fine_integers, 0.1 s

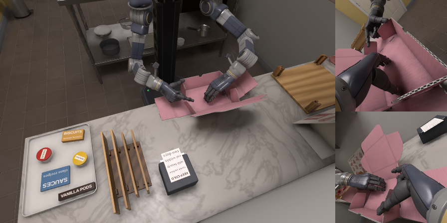R 533 -109 892, 8 96 -26, 100 -9 -3, 83, tips 20 -25 118, 21 104 125, 5 41 64, -9 38 59, -21 37 55. L 558 45 835, 15 -2 -99, 2 100 -1, 92, tips 13 7 124, 20 -100 126, 4 -100 125, -13 -100 122, -28 -100 105. Base. Camera 1029 -406 1567, -52 20 -83, 33 94 3
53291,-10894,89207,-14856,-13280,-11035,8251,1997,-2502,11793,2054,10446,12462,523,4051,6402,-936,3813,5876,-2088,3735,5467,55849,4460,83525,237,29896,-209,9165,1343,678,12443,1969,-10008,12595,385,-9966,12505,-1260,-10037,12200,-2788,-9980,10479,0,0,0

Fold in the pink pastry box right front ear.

53448,-10876,89035,-14854,-13288,-11053,8085,1696,-2731,11678,2051,10653,12419,525,4008,6397,-948,3813,5888,-2041,3748,5462,55868,4612,81890,303,30034,33,7649,1536,-109,12617,2056,-9863,12611,448,-9792,12572,-1254,-9987,12190,-2772,-9983,10466,10,11,1
